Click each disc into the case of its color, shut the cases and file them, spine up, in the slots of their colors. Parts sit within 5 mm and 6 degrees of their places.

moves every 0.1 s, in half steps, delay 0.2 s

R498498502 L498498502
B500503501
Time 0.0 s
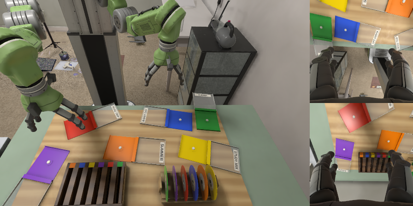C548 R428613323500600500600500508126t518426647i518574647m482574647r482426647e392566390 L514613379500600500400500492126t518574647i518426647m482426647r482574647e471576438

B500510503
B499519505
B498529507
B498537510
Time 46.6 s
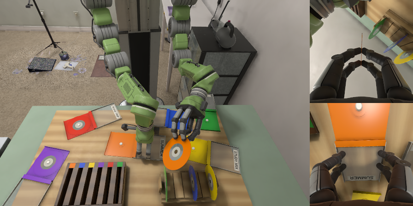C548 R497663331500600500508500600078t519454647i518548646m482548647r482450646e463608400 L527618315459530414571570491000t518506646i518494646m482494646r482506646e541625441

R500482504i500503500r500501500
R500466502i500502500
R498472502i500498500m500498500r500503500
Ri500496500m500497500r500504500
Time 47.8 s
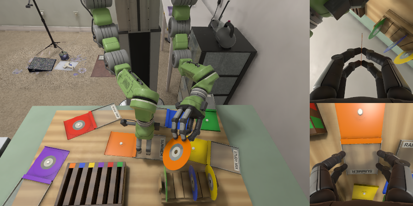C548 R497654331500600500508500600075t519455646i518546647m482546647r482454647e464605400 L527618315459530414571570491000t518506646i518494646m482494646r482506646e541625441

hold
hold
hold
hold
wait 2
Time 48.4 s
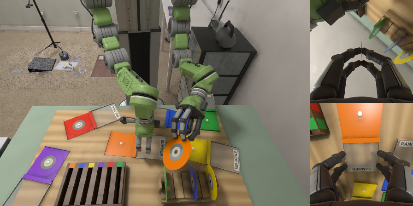C548 R497652331500600500508500600075t519455646i518546647m482546647r482454647e464604400 L527618315459530414571570491000t518506646i518494646m482494646r482506646e541625441

R498498502
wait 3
B502502505
B508506519
B515512537
L506502499500500502500 B519517549
B520518551
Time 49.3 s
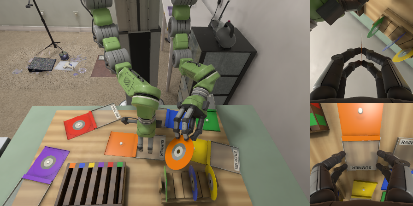C548 R503652330501600500504500600075t519455646i518546647m482546647r482454647e471604396 L534617316462530413571570494000t518506646i518494646m482494646r482506646e546625441

B517514542
B510508524
hold
hold
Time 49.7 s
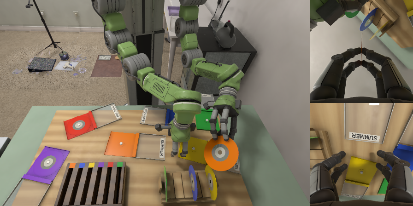C548 R534653327500600500491500600075t519455646i518546647m482546647r482454647e489604390 L567619317474530408570571503000t518506646i518494646m482494646r482506646e558625444

L490496503
hold
hold
hold
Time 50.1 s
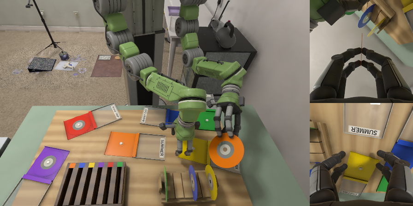C548 R531652329501600500491500600075t519455646i518546647m482546647r482454647e488604390 L564617318474530408571570503000t518506646i518494646m482494646r482506646e557625444

hold
hold
hold
R496492502500504498500t500498500i500501500m500501500r500499500
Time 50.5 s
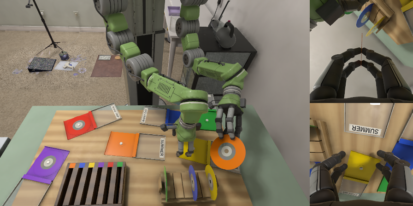C548 R533652328500600500491500600075t519455646i518546647m482546647r482454647e488604390 L566618317474530408571571503000t518506646i518494646m482494646r482506646e558625444

R490468499501520492500t500493500i500507500m500507500r500493500
R482442496502540482500t500488500i500513500m500512500r500488500
R472430495506554477500t500484500i500517500m500516500r500484500
R462430494511562473500t500483500i500517500m500517500r500483500
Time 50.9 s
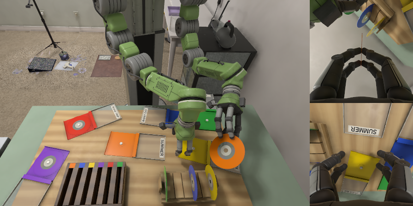C548 R532648328505600500501500600084t519450647i518549647m482550647r482450647e485602391 L565618318474530408571571503000t518506646i518494646m482494646r482506646e558625444

R459436492515564471500
R459442490517564474500
R461448490521562474500
R461452490523562472500 L494500503
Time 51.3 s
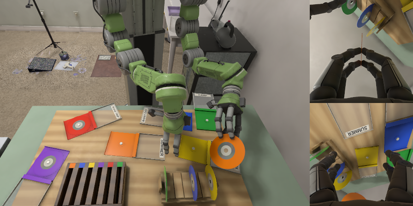C548 R526635326523597501539490592120t519432647i518568647m482568647r482433647e478598391 L565618318474530408571571503000t518506646i518494646m482494646r482506646e558625444

R461454490527560473500 L464502515
R463458490531558473500 L427504529
R465462492533558473500 L399508540
R467468493535556473500 L387508543
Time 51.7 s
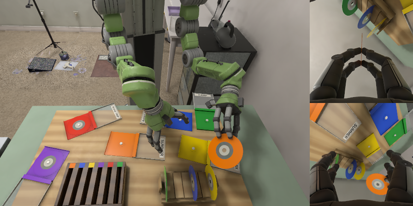C548 R517623323545589502573462557123t519430646i518569647m482569647r482431647e468592393 L560618319474530408571571504000t518506646i518494646m482494646r482506646e554626448

R475476493539554474500e472498499 L383510545
R485486492541550474500e478510496 L385510543
R499500494534540477500e486514499 L404510537
R508510497528530485500 L429506527
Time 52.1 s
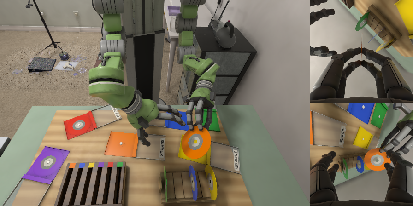C548 R511617322563578503577437510123t519431647i518569647m482569647r482431647e462591393 L536621328475530408571570504000t518506646i518494646m482494646r482506646e548629459

R510508503515516491500 L464504516498502500500
L489500507
R502498502
Li500513494m500516491r500484492
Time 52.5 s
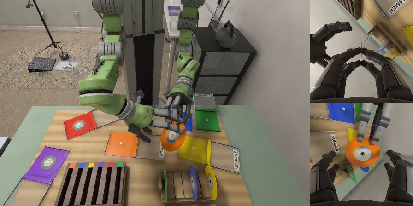C548 R512618321571571503570430485123t519431647i518569647m482569647r482431647e461592394 L524622333474530408571570503000t518506646i518494646m482494646r482506646e547629463

hold
hold
R516512504500500498500
R530526505502498498500
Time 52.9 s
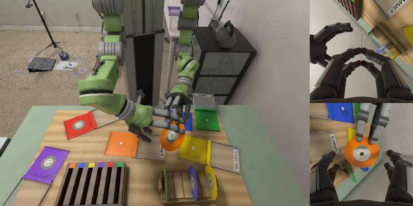C548 R512618321571571503570430486123t519431647i518569647m482569647r482431647e461592394 L524622333474530408571570503000t518506646i518494646m482494646r482506646e547629463

R534530505502498498500
R528522503t500504500i500497500m500498500r500503500
R518514504t500506500i500495500m500495500r500505500
R508508503
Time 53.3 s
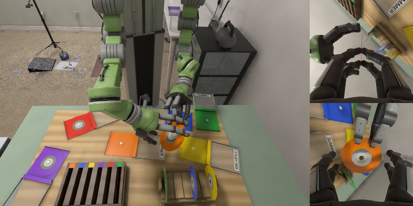C548 R519624321572570504569429485121t519432647i518568647m482569647r482432647e463595393 L524622333474530408571570503000t518506646i518494646m482494646r482506646e547629463

R502504502500500498500t500502500i500499500m500499500r500501500
Rt500502501i500495501m500495501r500505501
R500498502t500499500i500499500m500498500r500501500
Rt500500501i500497500m500498500r500503500
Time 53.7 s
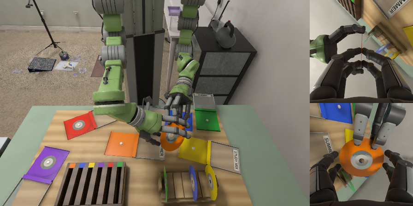C548 R520625321572569505569429485111t519437647i518564647m482564647r482436647e463596393 L524622333474530408571570503000t518506646i518494646m482494646r482506646e547629463

Rt500504501i500494501m500494501r500506501
Rt500504499i500497499m500497499r500503499
Rt500509499i500501499m500492499r500503499
Rt500499500i500498500m500499500r500502500
Rt500501501i500492502m500495502r500506502
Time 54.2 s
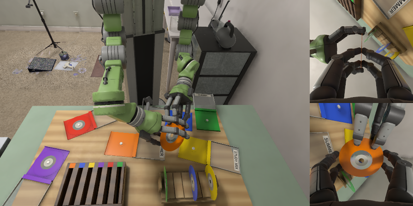C548 R520625321572569504569429485104t519440647i518560647m482560647r482440647e463596393 L524622333474530408571570503000t518506646i518494646m482494646r482506646e547629463

hold
Rt500505500i500491501m500492501r500508501
Ri500493500
Rr500509500
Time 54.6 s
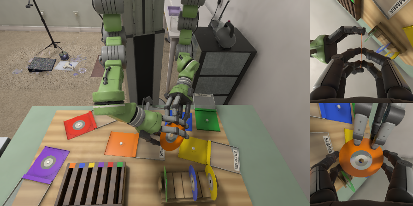C548 R520625321572569504569429485103t519440647i518559647m482559648r482441647e463596393 L524622333474530408571570503000t518506646i518494646m482494646r482506646e547629463

Ri500493501
Ri500492501r500507501
hold
Lt500493497i500510495m500512494r500488494
Lt500498499i500503499m500504498r500496498
Lt500501500i500499500m500499500r500501500
Lt500501500i500499500m500499500r500501500
Lt500502500i500498500m500499500r500502500
